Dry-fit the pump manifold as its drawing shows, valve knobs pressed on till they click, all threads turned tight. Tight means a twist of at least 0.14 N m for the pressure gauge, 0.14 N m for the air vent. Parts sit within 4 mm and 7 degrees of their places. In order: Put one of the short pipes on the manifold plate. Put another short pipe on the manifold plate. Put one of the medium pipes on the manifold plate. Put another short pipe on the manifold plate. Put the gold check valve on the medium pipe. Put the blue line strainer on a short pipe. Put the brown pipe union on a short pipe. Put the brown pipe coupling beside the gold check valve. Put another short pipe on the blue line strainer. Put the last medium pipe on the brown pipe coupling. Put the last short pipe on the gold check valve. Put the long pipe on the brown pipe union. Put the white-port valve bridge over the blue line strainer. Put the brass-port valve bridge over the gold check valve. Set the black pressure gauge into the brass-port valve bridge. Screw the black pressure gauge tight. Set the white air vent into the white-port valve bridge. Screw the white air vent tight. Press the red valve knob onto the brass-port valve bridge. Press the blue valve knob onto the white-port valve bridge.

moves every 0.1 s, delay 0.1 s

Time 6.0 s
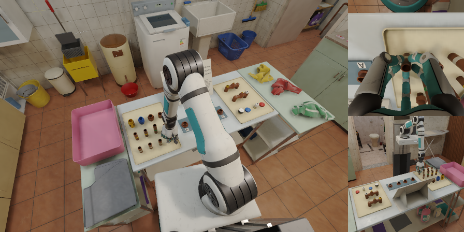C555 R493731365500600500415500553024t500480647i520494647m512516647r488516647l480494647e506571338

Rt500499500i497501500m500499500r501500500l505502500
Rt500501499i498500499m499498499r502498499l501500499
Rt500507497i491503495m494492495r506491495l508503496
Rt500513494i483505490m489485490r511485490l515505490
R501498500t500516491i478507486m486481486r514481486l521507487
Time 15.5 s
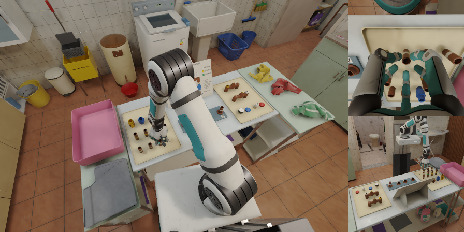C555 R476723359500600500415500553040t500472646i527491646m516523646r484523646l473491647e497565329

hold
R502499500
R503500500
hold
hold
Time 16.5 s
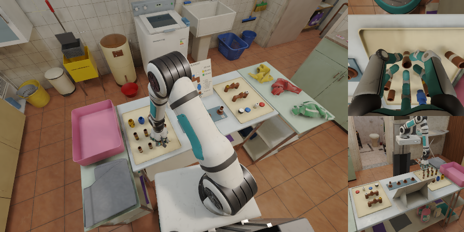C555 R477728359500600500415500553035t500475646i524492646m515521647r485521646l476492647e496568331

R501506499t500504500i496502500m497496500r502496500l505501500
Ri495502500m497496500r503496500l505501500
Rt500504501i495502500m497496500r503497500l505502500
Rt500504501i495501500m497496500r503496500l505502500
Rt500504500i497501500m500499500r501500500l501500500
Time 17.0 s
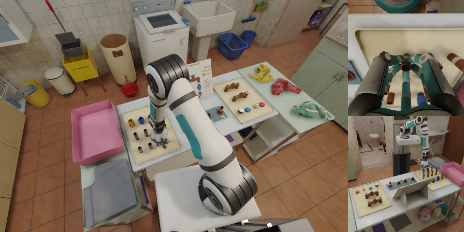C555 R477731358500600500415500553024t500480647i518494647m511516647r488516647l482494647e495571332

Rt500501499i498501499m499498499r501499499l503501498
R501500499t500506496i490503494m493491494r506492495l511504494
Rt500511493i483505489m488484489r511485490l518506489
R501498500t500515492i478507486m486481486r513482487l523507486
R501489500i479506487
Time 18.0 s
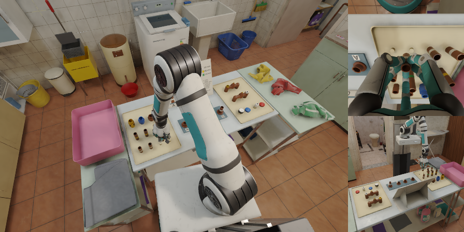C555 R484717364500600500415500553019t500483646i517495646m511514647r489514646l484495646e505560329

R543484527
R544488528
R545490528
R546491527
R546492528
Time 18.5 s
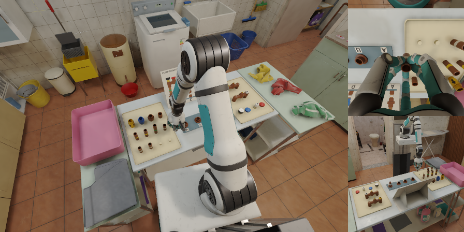C555 R505711377500600500415500553019t500483646i517495646m511514647r489514646l484495646e518557332

R546493528
R546494528
R546494528m486482486r514484488
R546493528
R545494528
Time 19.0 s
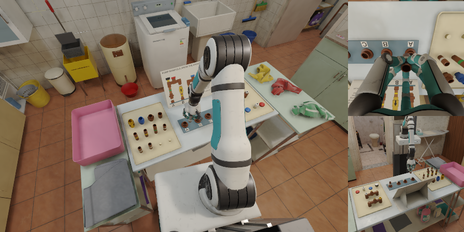C555 R532707394500600500415500553019t500483646i517495646m511514646r489514646l484495646e535560337

R545496528
R546497528
R545498527
R543501526
R537507522
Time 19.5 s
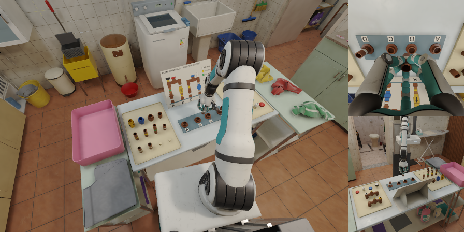C555 R554706408500600500415500553019t500483646i517495646m511514646r489514646l484495646e545565341

R530513518
R519516512
R511517506
R505514502i479505487m485483486
R501510500
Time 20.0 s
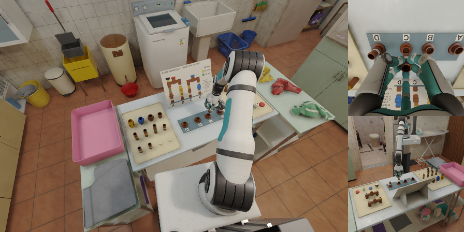C555 R566714415500600500415500553019t500483646i517495646m511514646r489514646l484495646e553576347

R500504499
hold
R500499499
hold
hold
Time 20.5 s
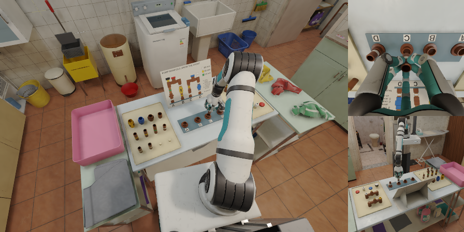C555 R566716415500600500415500553019t500483646i516495646m510514646r489514646l484495646e553578348

hold
R499499498r515485487
hold
hold
hold
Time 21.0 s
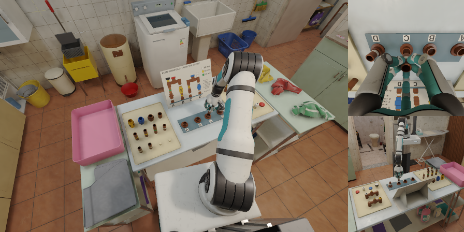C555 R566716415500600500415500553019t500483646i516495646m510514646r490515646l484495646e553578348

R499509499499500499500
R497519499498500498500
R498519500
R499514500
R500510499
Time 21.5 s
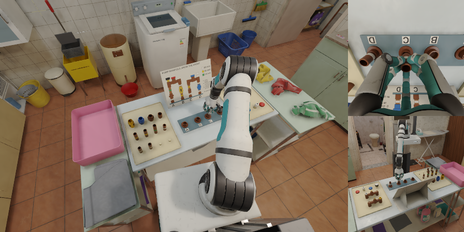C555 R565723415502600498415503553019t500483646i516495646m510514646r490515646l484495646e552583350

R500509498r514484488
R500509499
R500509499
R500505499
hold
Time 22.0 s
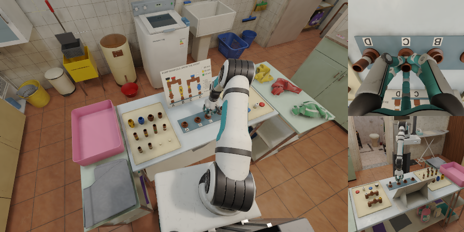C555 R565728415502600498415503553019t500483646i516495646m510514646r490515646l484495646e552587352

hold
Rt500506497i489503495m492491494r507491495l511504495
R500499499t500501500i499500500m500499500r500499500l501500500
Rt500499500i501500500m500501500r500501500l499500500
R500498498
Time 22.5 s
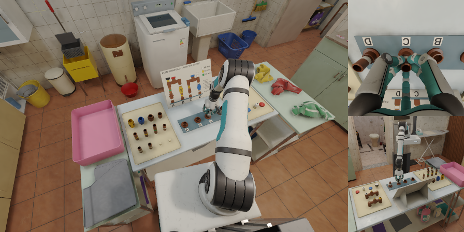C555 R565728416502600498415503553022t500482646i518495647m511515647r489516647l483494647e553587352

Rt500499499i500500499m500500499r500500499l500500499
R500496499i501499499m500500499r500501499l499500499
R500486499501500501500t500495499i505498499m503504499r498504499l495498499
R498476498502500502500t500491501i509496500m506508500r495508500l490497500
R488470494i507497500m505507500r495506500l492497500
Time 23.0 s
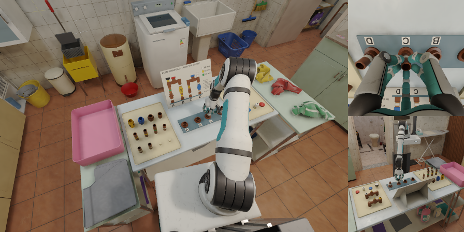C555 R565724415501600499415501553028t500478645i521494646m513518646r487518646l480493646e553585351

R475469490t500496501i504498501m503503501r497503501
R462474486
R455482483
R452488482m499500500
R451491481
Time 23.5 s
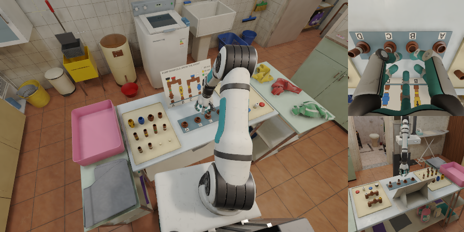C555 R547711409500600500415500553040t500472647i527491647m517523647r483523647l473491646e544571345

R451494481
R451495481
R451496481
R450496481
R450496481
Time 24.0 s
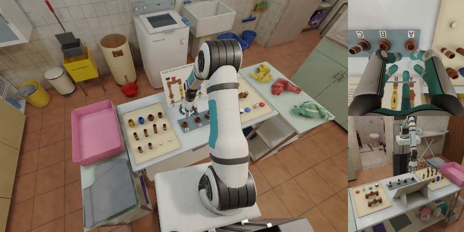C555 R520709399501600500415501553040t500472647i527491647m516523647r483523647l473491646e530564340

R451497481
R451498481
R451498481
R451498481
R451498481
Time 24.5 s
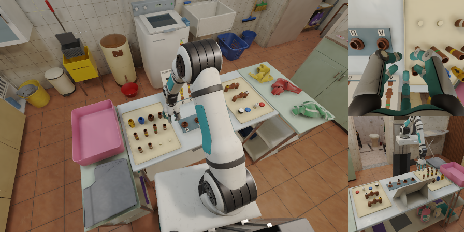C555 R493708389501600500415501553040t500472647i527491647m516523647r483523647l473491646e515562335

R451498481
R452498481
R452499481
R451500481
R451501481
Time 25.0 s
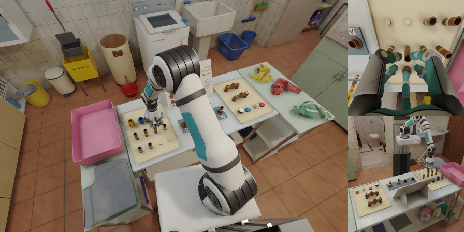C555 R466707380501600500415501553040t500472647i527491647m516523647r483523647l473491646e501563329

R452502481
R453505482
R455510483
R465515486
R476518490
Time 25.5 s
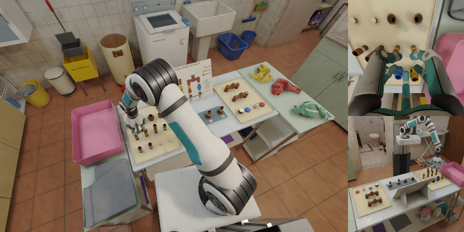C555 R438712370501600500415501553040t500472647i527491647m516523647r483523647l473491646e485571324

R488517494
R497513497
R501507500
hold
hold
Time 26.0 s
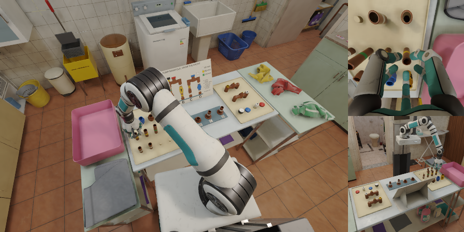C555 R435719369500600500415500553040t500472647i527491647m516523647r483523647l473491646e482576324

R502498499
R502500499t500502500i498501500m499497500r501498500l501500501
R500507500t500505500i495502500m497495499r503496500l504501500
R499515501t500505500i495502500m497495500r503496500l504502500
R500516500t500505500i495502500m496495500r503496500l505502500
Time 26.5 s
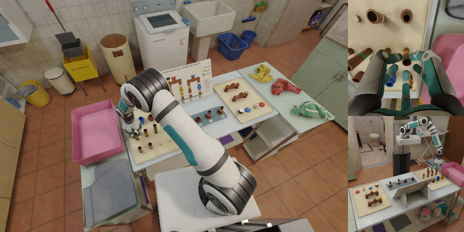C555 R435721369500600500415500553034t500476647i524492647m515520647r485521647l475491647e481578325

R500512500t500505500i495502500m497496500r503495500l505502500
R501506499t500505500i495502500m496495500r503495500l505502500
Rt500505500i494502500m496495500r503495500l505502500
Rt500501500i494502500m499499500r504495500l505502500
Rt500500499i499500499r501499499l505502500
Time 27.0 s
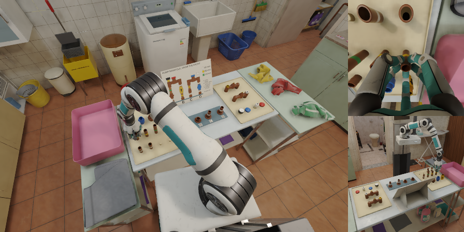C555 R434726369500600500415500553022t500481647i518494648m511515648r488516648l481494647e480582326

Rt500505497i493502496m495493496r505494496l505501497
Rt500511494i485505491m490486491r509488491l512504492
Rt500515492i479507487m487482487r512483488l518506488
Rt500512494i483505490m489486490r510487491l514505491
Ri484505491m490486491
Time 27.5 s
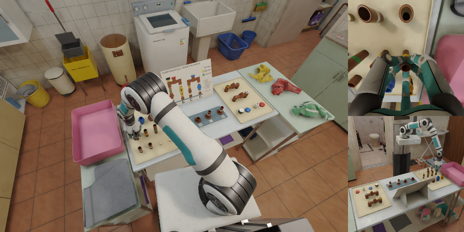C555 R435726369500600500415500553019t500482646i517495647m510514647r489514647l483494646e480582326

Rl514505492
R502499500
hold
R502498499
R502498499i483504491m490485491r510486491
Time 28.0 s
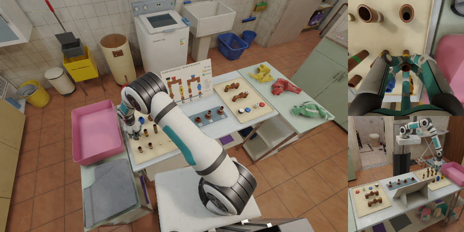C555 R435726369500600500415500553019t500482646i517495647m510514647r489514647l483494646e480582326

hold
Rt500513494i482505490m489484490r511485490l515506491
R501494499i481505489m489484489l516506491
R501484499t500514493
R505472501m488483488r511484489l517506490
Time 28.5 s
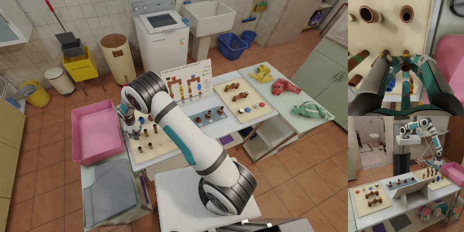C555 R435723369500600500415500553019t500482647i517495647m510514647r489514647l483494646e481580325

R511462503i480505488r512484489
R518456505
R523454507t500515492i479506487m487482487r513483488l518507489
R530459510t500516491i478506486m487481486r513482487l519507488
R539468513
